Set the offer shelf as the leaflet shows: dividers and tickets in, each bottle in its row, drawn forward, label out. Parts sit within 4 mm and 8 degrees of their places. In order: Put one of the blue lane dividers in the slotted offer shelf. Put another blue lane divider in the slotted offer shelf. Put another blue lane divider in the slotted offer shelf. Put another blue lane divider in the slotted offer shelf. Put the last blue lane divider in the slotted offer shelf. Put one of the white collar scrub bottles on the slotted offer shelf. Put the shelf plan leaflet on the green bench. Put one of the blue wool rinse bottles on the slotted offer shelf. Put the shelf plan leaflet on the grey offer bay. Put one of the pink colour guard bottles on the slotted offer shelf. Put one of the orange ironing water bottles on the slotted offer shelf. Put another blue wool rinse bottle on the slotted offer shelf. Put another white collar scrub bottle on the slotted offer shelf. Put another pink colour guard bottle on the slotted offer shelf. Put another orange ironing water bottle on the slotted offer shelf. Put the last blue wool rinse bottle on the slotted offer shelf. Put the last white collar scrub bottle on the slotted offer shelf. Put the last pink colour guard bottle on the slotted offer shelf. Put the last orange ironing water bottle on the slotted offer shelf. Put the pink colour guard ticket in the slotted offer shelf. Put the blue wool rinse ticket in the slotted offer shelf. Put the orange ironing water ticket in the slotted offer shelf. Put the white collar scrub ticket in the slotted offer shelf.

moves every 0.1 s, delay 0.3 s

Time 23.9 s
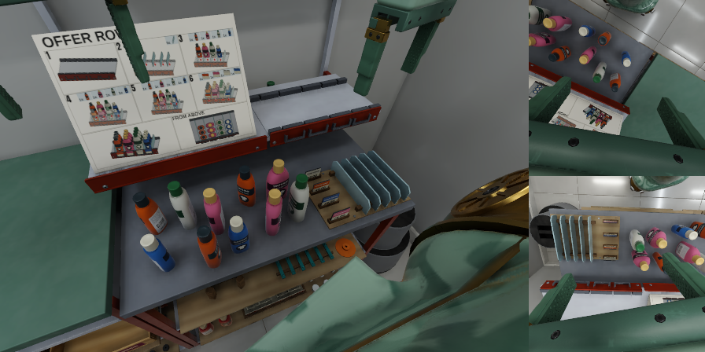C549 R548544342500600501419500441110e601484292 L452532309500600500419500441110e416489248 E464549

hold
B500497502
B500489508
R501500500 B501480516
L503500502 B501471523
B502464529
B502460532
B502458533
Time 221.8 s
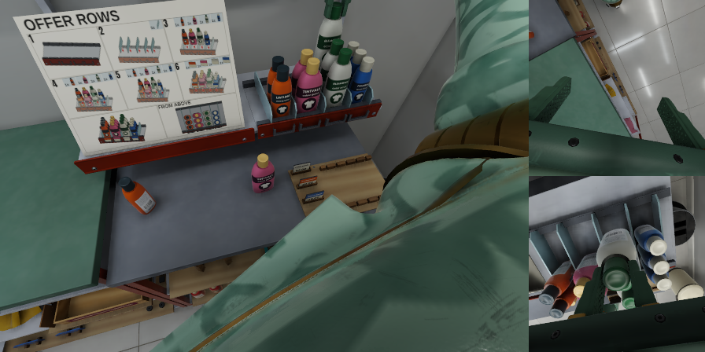C556 R545566417501600501598498521029e567517348 L381530227500600500460500409110e392502161 E459556

R501526497
R501522498
R500516499
R500511499
R501508499
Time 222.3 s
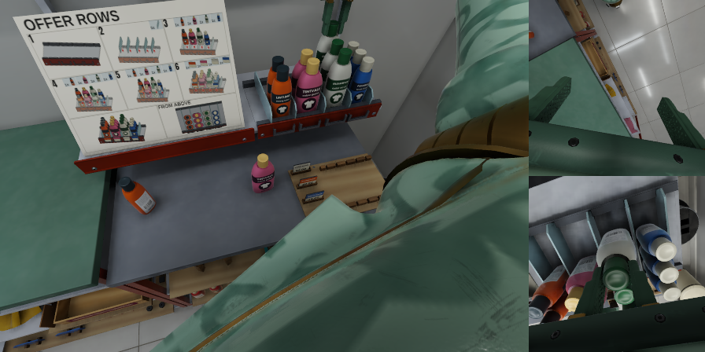C556 R545577416501600501598498521029e570522348 L381530227500600500459500409110e392502161 E459556

R501504499
hold
hold
hold
R500501499499500500513
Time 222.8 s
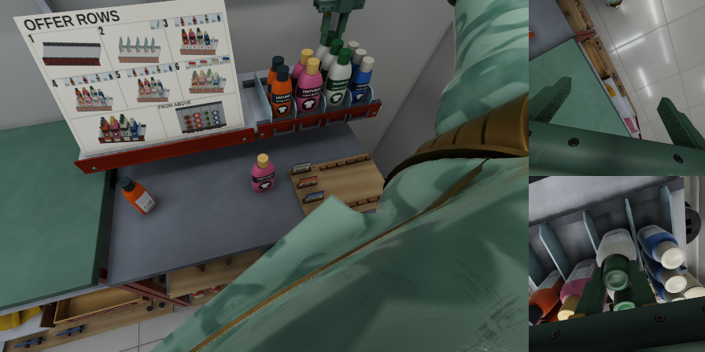C556 R545582416501600501598499521029e571524348 L381530227500600500459500409110e392502161 E459556

hold
hold
hold
R500493500
R500482501501500500500
R500475499
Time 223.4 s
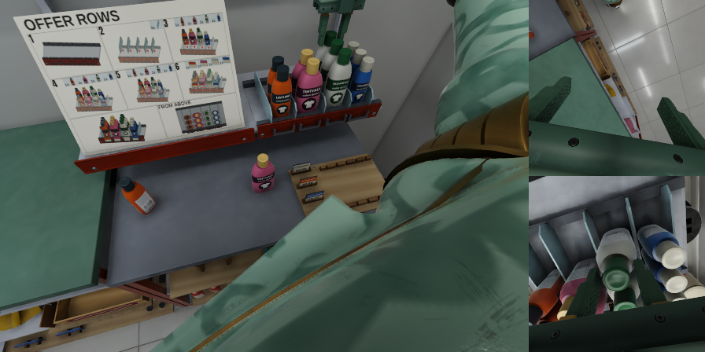C556 R545582416501600500598499521042e571524348 L381530227500600500459500409110e392502161 E459556

R499474496
R496481488
R491491478499499500500
R488499467
R484504455499499500500
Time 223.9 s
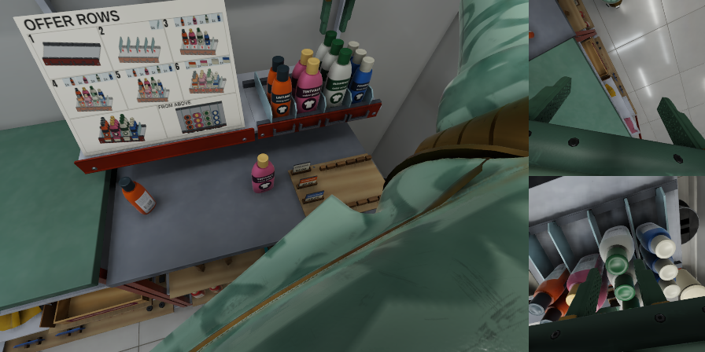C556 R544572415501600501598499521042e573520347 L381530227500600500460500409110e392502161 E459556

R480508447499498500506
R477511445499497500500
R474516447499496500500
R472523452499496500500
R471531458499496500500
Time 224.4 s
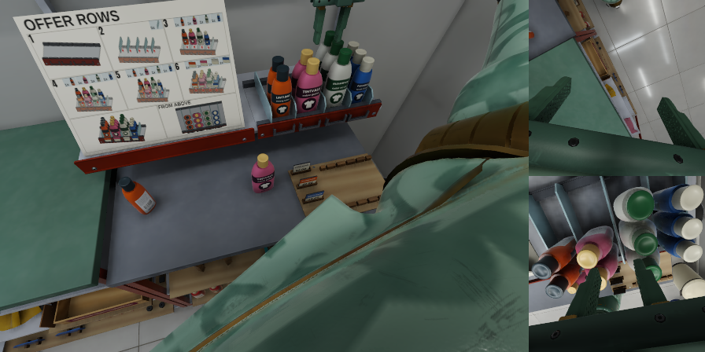C556 R537573396501600501597498523042e585523341 L381530227500600500459500409110e392502161 E459556

R469538465499496501500
R468541468499496501500
R467541469500495501500
R467542469500496501500
R468543469500497501500
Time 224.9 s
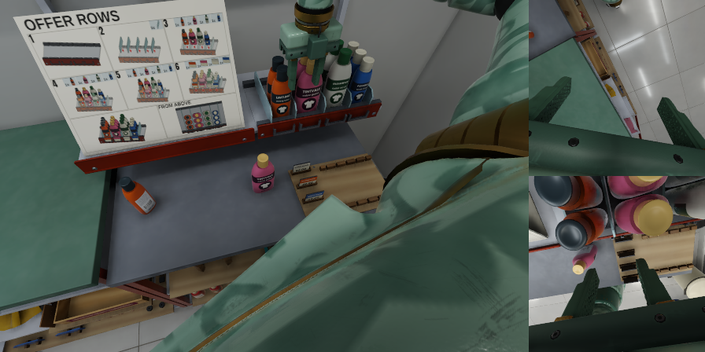C556 R521587372502600502595498530048e586527341 L381530227500600500460500409110e392502161 E459556

R471542471500497501500e470510513
R476538475e471510511
R483532481e477510508
R491526489
R496517495499500501500
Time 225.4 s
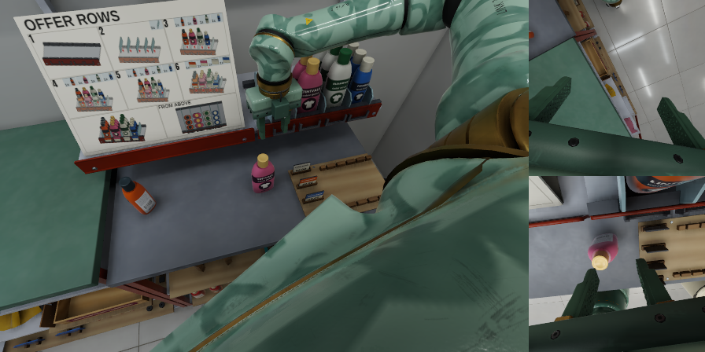C556 R504610356502600502593498537048e572532348 L381530227500600500460500409110e392502161 E459557

hold
hold
R500500500
hold
R500505500
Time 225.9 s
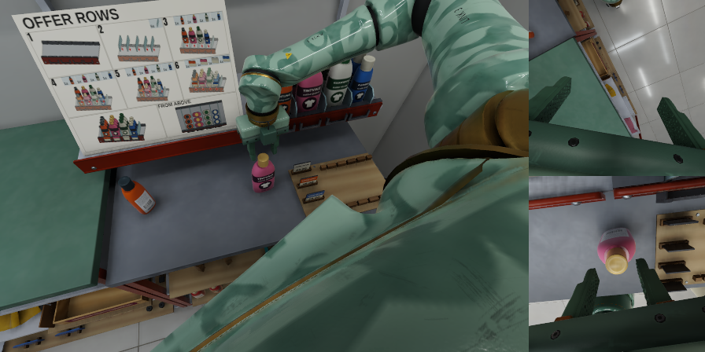C556 R499621350501600501593499537048e565535351 L381529226500600500459500409110e392502161 E459556

R501512500
R501518500
R500520500
R500515499
R500507500
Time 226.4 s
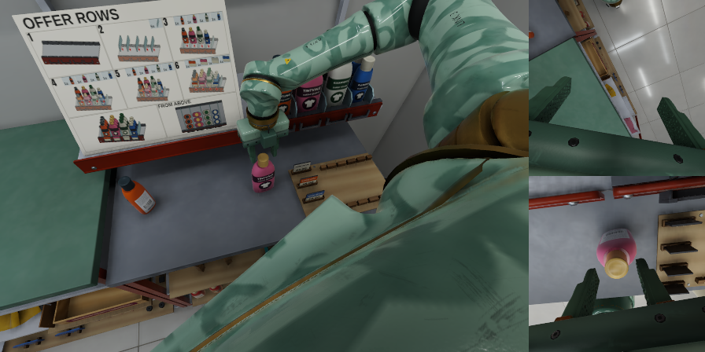C556 R499626351500600501593499537048e564537351 L381529226500600500459500409110e392502161 E459556

R501501500
hold
hold
R500500500500499500460
R500500500500500500460
